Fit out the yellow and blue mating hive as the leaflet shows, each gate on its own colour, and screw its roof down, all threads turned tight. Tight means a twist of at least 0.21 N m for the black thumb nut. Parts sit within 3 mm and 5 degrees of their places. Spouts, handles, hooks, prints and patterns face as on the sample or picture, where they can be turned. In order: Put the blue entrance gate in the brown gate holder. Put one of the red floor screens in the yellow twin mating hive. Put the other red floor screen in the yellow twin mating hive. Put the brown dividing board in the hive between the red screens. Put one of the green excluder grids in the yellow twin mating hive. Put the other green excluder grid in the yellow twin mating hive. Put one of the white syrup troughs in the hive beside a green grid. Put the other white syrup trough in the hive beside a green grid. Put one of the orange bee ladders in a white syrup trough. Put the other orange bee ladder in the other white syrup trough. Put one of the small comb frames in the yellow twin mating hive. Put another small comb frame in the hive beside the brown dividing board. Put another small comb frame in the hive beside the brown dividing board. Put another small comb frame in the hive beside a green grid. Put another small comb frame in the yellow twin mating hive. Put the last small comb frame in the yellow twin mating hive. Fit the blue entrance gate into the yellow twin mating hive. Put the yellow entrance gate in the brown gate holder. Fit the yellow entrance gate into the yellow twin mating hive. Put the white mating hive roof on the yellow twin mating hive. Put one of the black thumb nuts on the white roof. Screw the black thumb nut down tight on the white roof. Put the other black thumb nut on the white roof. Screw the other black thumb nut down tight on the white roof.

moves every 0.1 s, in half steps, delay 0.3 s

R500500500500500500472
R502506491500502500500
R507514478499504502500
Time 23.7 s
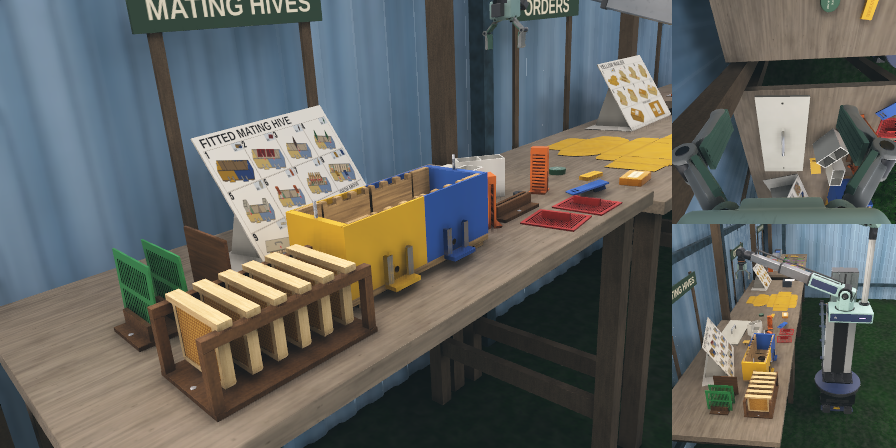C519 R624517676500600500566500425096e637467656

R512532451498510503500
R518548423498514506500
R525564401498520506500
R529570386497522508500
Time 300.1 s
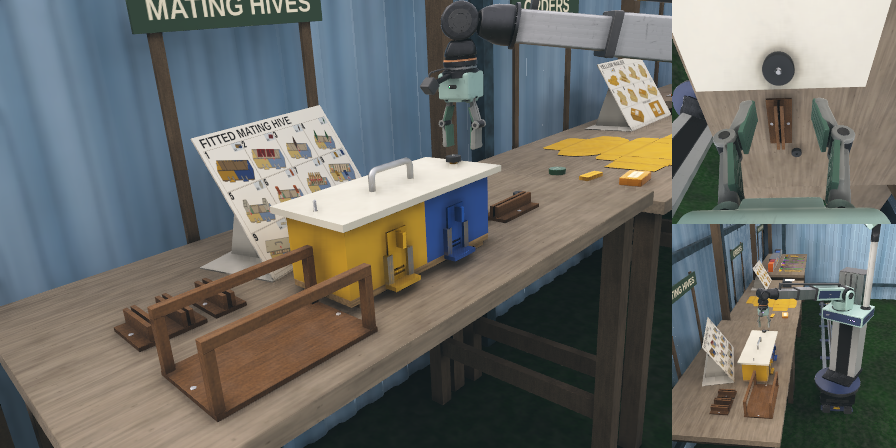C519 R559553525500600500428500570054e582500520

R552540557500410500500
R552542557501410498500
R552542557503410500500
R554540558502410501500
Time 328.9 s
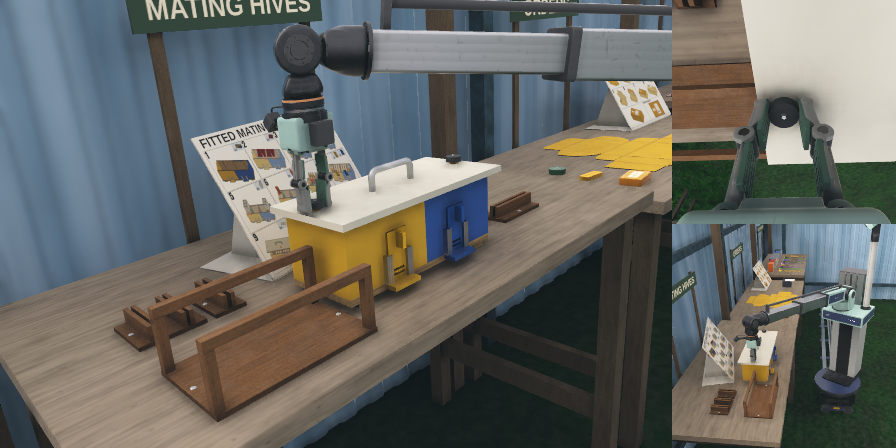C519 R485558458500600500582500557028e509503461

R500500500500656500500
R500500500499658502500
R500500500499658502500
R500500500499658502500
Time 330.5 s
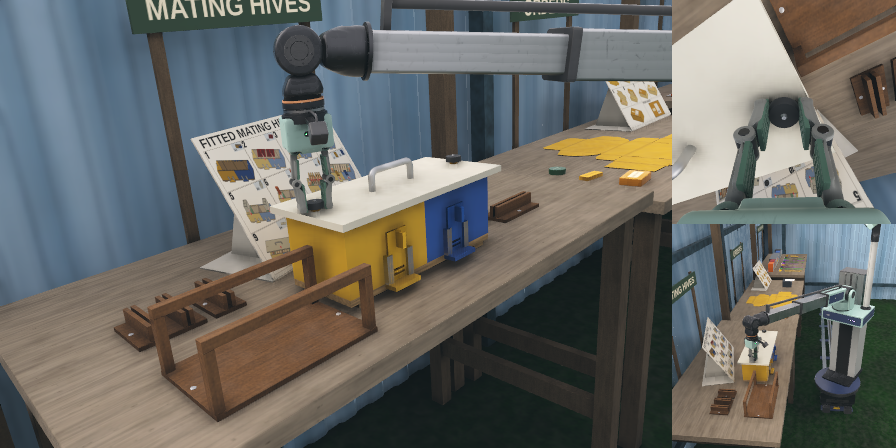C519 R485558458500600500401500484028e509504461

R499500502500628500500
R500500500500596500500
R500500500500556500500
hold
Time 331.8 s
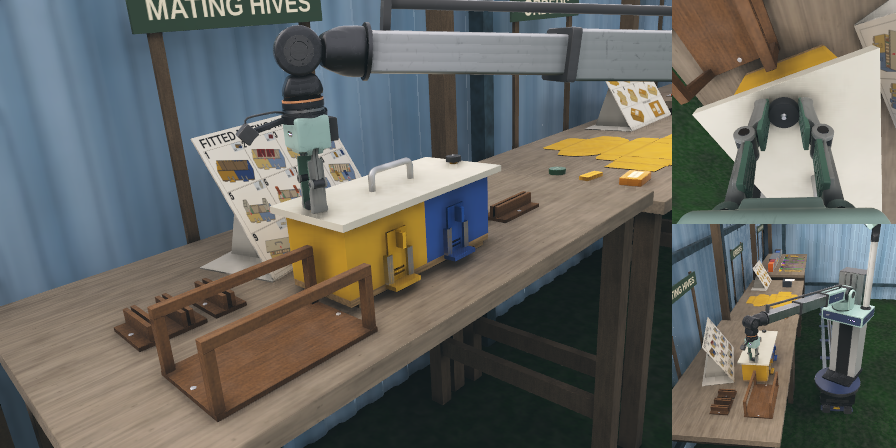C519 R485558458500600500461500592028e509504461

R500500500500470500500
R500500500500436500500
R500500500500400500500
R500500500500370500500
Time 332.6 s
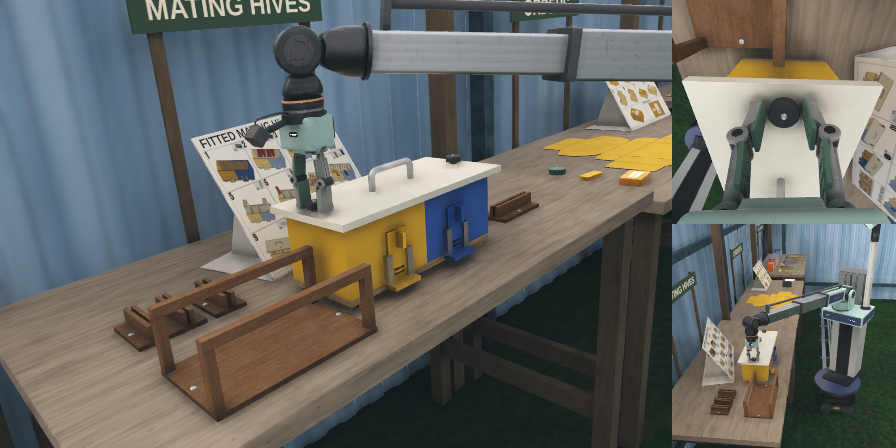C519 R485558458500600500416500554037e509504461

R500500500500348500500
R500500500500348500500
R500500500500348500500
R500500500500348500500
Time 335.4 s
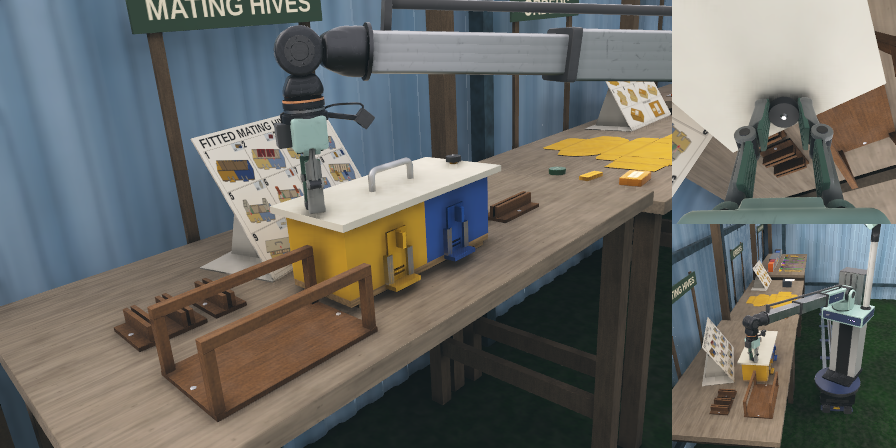C519 R485558458500600500512500401027e510504461

R500500500499648502500
R500500500499646502500
R500500500499646502500
R500500500499646502500
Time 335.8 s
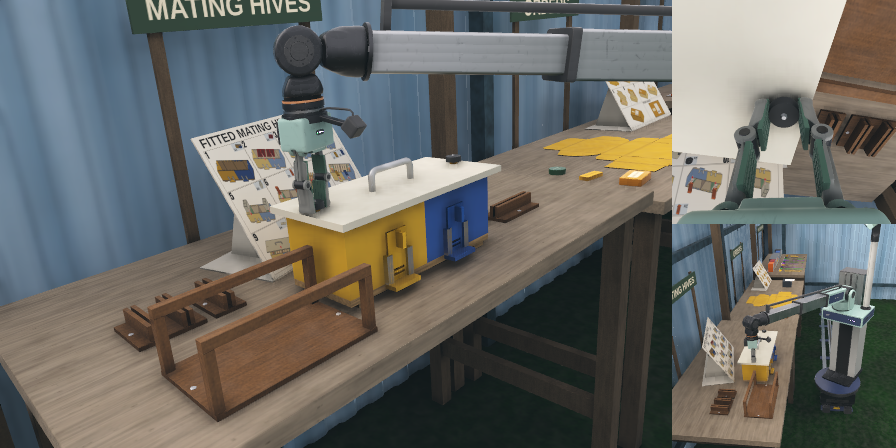C519 R485558458500600501433500425027e509504461

R500500500499648502500
R500500500499632502500
R500500500499608502500
R500500500499572502500
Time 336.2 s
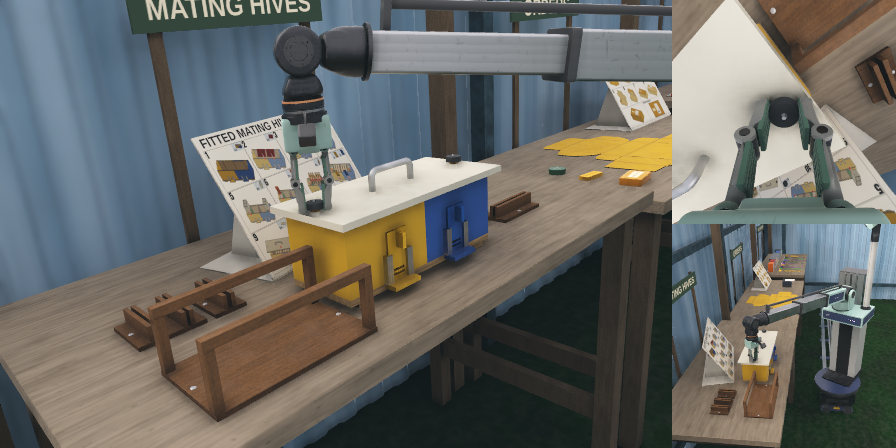C519 R485558458500600501400500500027e509504461

R500500500500542500500
hold
hold
hold
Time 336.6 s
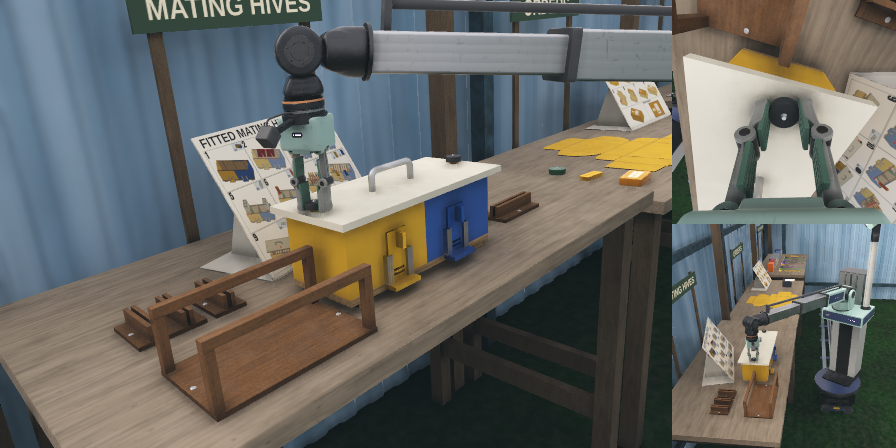C519 R485558458500600500415500553027e510504461

hold
R500500500500504500513
hold
hold
hold
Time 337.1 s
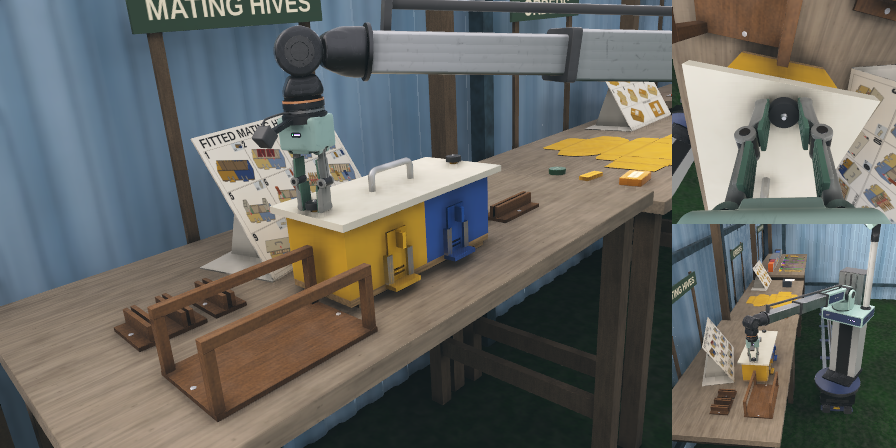C519 R485558458500600500418500557027e510504461

R500494500
R500482500
R500460500
R500436500
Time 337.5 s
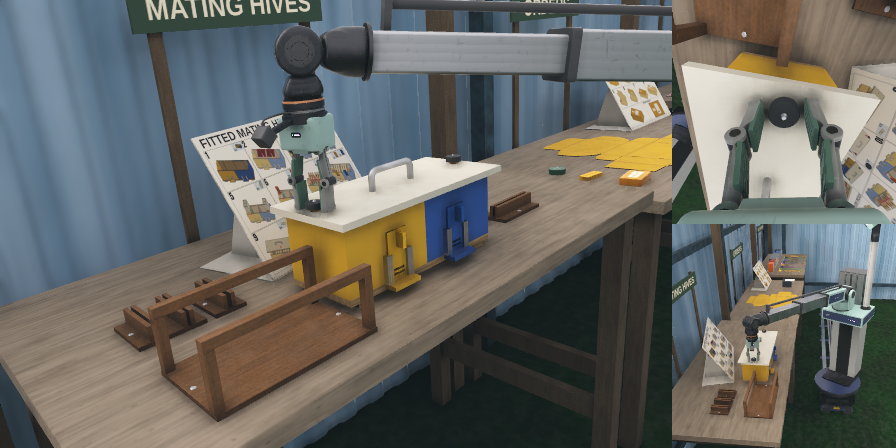C519 R485558458500600500419500558040e510504461

R500418500
R500406500
R500412500
R500432500
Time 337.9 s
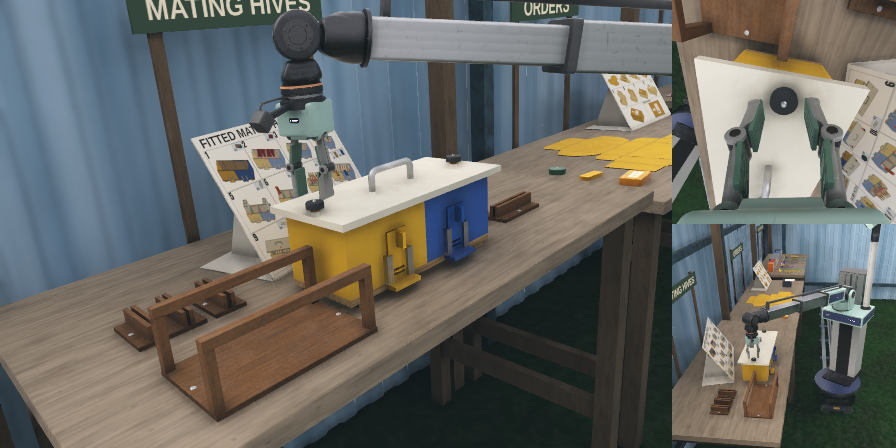C519 R485551458500600500419500558040e510499461

R500456500
hold
hold
hold
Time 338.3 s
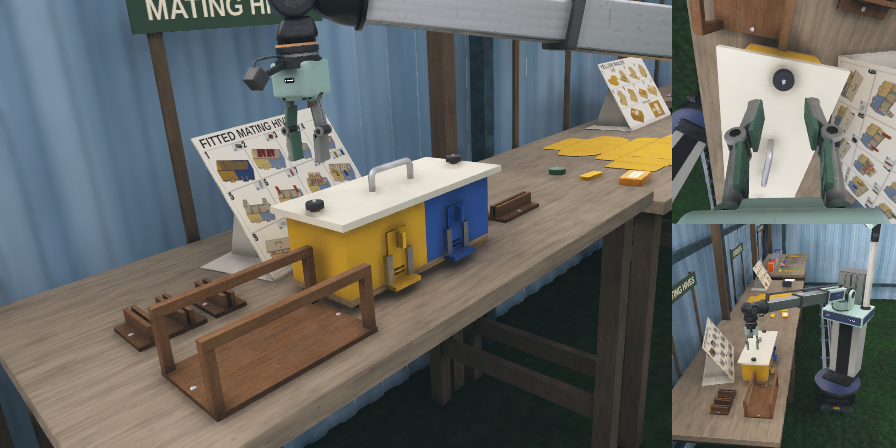C519 R485537458500600500419500558040e509486461

hold
hold
hold
hold
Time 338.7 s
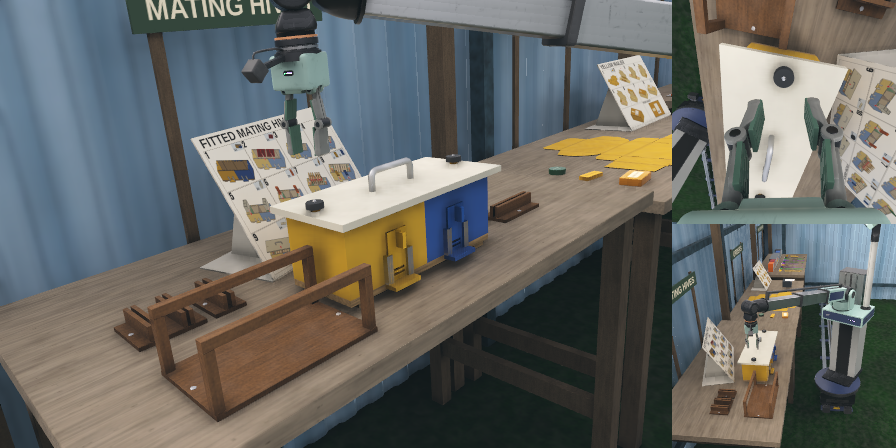C519 R485536458500600500419500558040e509484461

hold
hold
hold
hold
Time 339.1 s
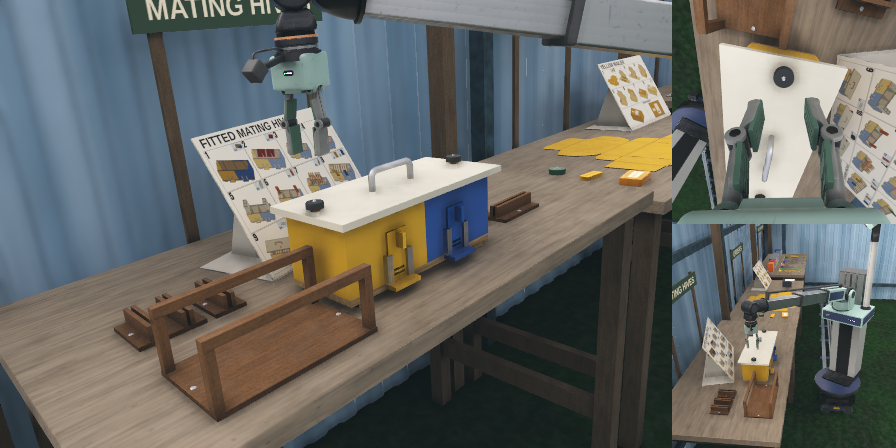C519 R485536458500600500419500558040e509483461

hold
hold
hold
hold
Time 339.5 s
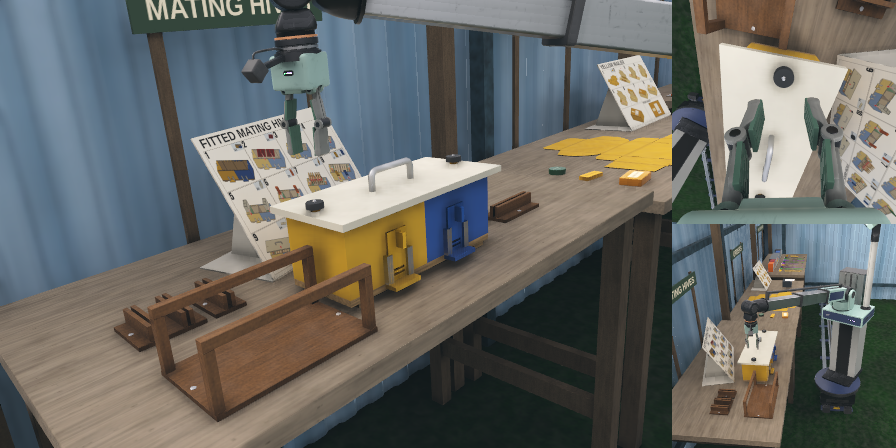C519 R485536458500600500419500558040e509484461

done
